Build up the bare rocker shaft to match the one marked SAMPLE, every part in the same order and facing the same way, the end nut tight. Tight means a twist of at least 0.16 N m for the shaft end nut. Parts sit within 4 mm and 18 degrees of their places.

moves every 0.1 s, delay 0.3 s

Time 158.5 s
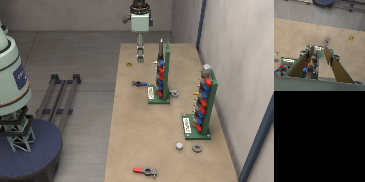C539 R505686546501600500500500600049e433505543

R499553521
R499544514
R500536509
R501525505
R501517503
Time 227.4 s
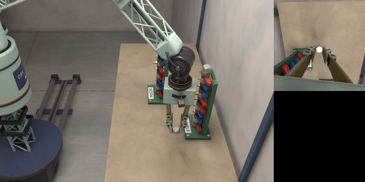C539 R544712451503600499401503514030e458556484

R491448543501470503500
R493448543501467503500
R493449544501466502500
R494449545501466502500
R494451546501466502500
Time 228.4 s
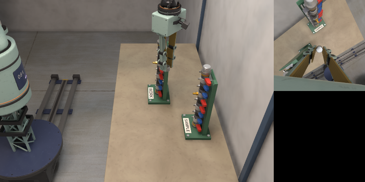C539 R534660496502600499437500422030e437512514

R497480553501488501500
R498487548501492501500
R499494539502494501500
R500498531502496501500
R501500523502497501500
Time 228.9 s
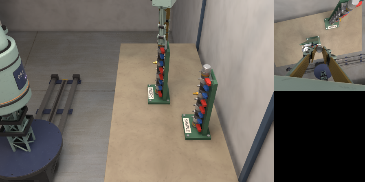C539 R532644524501600498468499405030e429502530

R501501515501498500500
R500501509
R499500505
R500500503
hold
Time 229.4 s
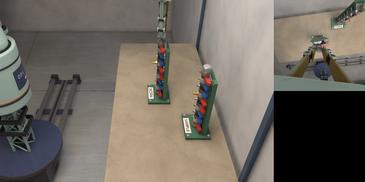C539 R532644537500600499473499404030e429501538

hold
hold
R499503500
R499506500500499500500
R499508500
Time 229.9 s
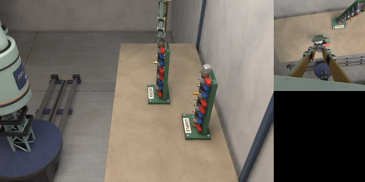C539 R532644538500600500474500404030e429501538

R499507501
R500506501
R500505500
R500504500
R500503500
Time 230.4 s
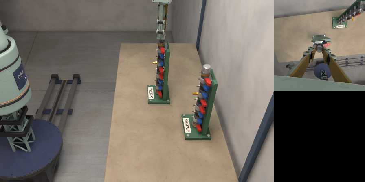C539 R531647538500600500474500403030e430502538

hold
hold
R500502500500517500500
R500502500500534500500
R500502500500542500500
R499502500500542500500
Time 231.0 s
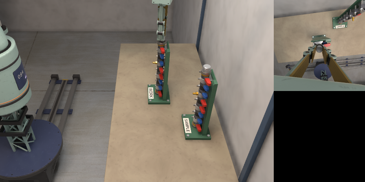C539 R532648538500600500474500403030e430503538

R499502500500542500500
R499502500501542500500
R499502500501542500500
R499502500500542500500
R499502500500542500500
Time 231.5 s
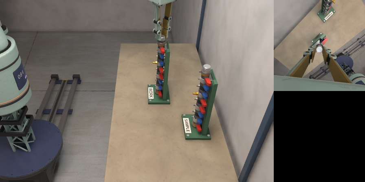C539 R532648538501600500419500442030e430503538

R499502499500542500500
R499502499501542501500
R498502499501542500500
R498502500500542500500
R498502500500542501500
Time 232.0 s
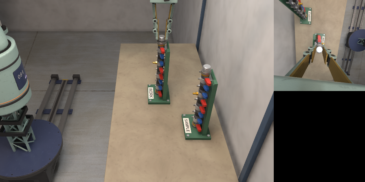C539 R532648538501600500401501514030e430503538

R498502500500542501500
R498502500500542501500
R498502500500542501500
R497502500500542501500
R497502500501542500500
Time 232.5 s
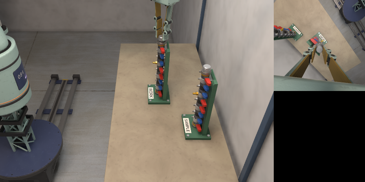C539 R532648538501600500438501579030e430503538

R497502500501542500500
R497502500501542501500
R498502501501542502500
R497502501501542501500
R497502501500542500500
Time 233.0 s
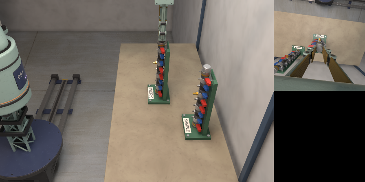C539 R532648538502600500510500600030e430502538

R497502501500542500500
R498502501501542501500
R498501501502542501500
R498501501501542501500
R498501501501541500500
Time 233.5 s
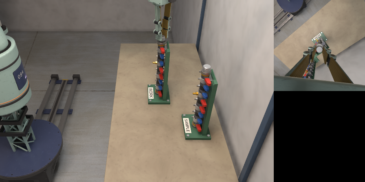C539 R532649538502600499576500565030e430502538

R498501502501541500500
R498501502501542500500
R499501502501542501500
R499501501501542500500
R499501501501542500500
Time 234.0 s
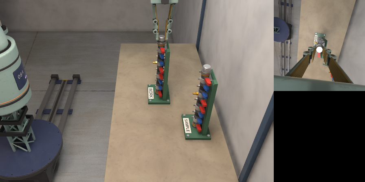C539 R532649537501600500600499495030e430503538

R499501501501542500500
R499501502500542500500
R499501502500542500500
R499502501501537500510
R499502501501522500508
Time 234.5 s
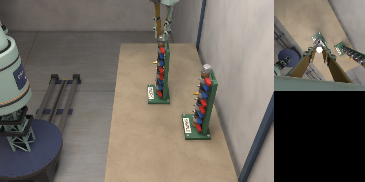C539 R532649538501600500569499428030e430503538

hold
hold
R500499500500495500500
R501499500500480500500
R501500500500465500500
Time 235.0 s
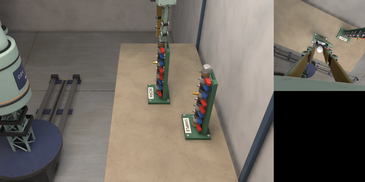C539 R531649538500600500526500403038e430503538

R500500500500459500500
R500500500500459500500
R500500500500459500500
R500500500500459500500
R500500500500459500500
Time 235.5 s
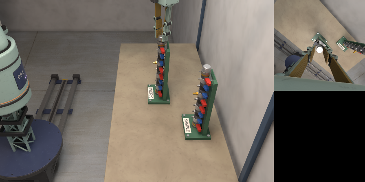C539 R532649538500600500563500422038e431503538

R500500500500459500500
R500501500499459500500
R500500500499459500500
R500499500500459500500
R500500499500459500500
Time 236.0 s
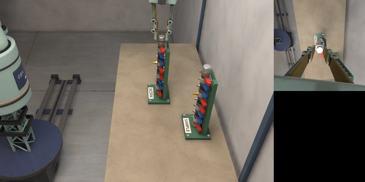C539 R532649538500600500599500487038e431503538

R500500499500459500500
R500500500500459500500
R500500500500459500500
R500501500500459500500
R500500501500459500500
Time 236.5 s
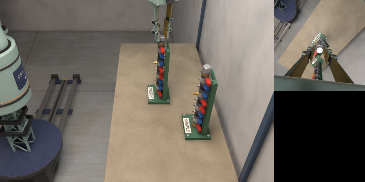C539 R532649538501600500581500559038e430503538

R500500500500459500500
R500500500499459500500
R500500500499459500500
R500500501500459500500
R500500500500459500500
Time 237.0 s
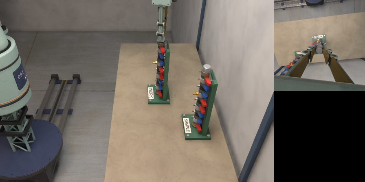C539 R532649538500600500518500598038e430503538

R500500499500459500500
R500500500500459500500
R500500500500459500500
R500500500500459500500
R500500500500459500500
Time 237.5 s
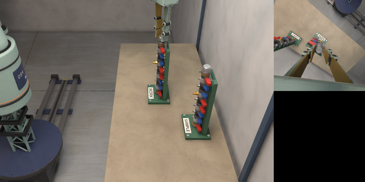C539 R532649538500600500445500584038e430503538

R500500500500459500500
R500500500499459500500
R500500500499459500500
R500500500500459500500
R500500500500459500500
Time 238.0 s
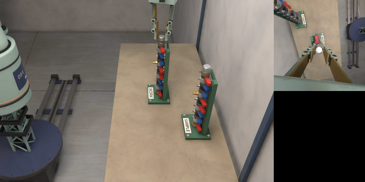C539 R532649538500600500403500523038e431503538

R500500500500459500500
R500500501500459500500
R500500500500459500500
R500500500500459500500
R500500500500459500500
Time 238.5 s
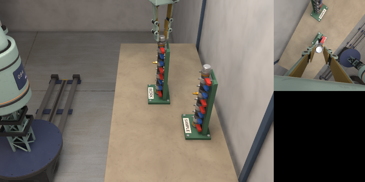C539 R532649538500600500413500450038e431503538

R500500500500467500500
R500500500500483500500
R500500500500495500500
hold
R500500500500501500485
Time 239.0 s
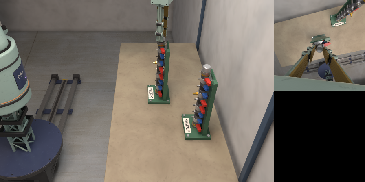C539 R532649538500600500468500405038e431503538

hold
hold
hold
hold
hold
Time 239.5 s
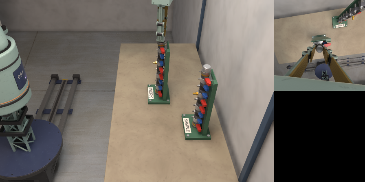C539 R531649538500600500472500404032e431503538

hold
R500500500500500500490
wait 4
R500500500500517500500
R500500500500533500500
R500500500500541500500
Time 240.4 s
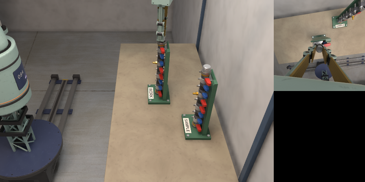C539 R531649538500600500472500404030e431503538

R500500500500541500500
R500500500500541500500
R500500499500541500500
R500500499500541500500
R499500499500541500500
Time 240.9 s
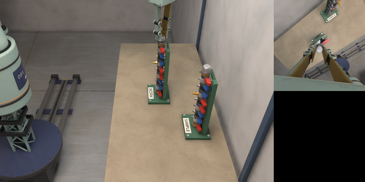C539 R532649538500600500426500432030e431503538

R499500499500541500500
R499500499500542500500
R498500499500541500500
R498500499500541500500
R498500499500541500500
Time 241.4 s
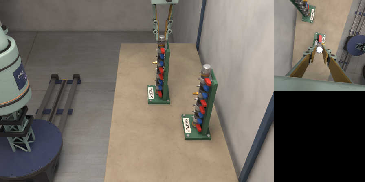C539 R532649538500600500400500501030e431503538

R498500499500541500500
R497500499500541501500
R497500499500541501500
R497500500500541501500
R497500500500541501500
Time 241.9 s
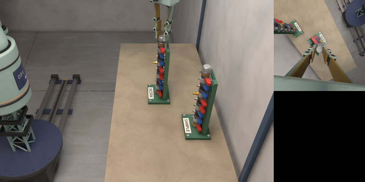C539 R532649538501600500428500570030e431503538

R497500500500541501500
R497500500500541501500
R497500500500541501500
R497500501500541501500
R497500501500541501500
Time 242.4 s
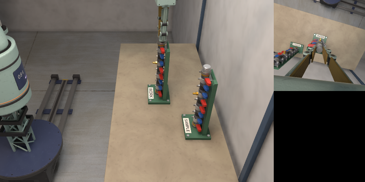C539 R532649538501600500496500600030e431503538

R497500501501541500500
R497500501501541500500
R497500501501541501500
R498500502501541501500
R498500502501541500500
